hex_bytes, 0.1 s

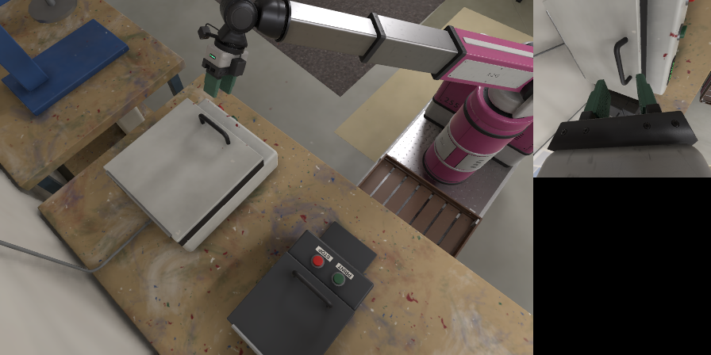R -149 652 555, -36 84 -41, 55 55 63, 42. Camera 904, -4 90 43, 100 5 0

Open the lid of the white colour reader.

7C77F28547EE84C8128D9
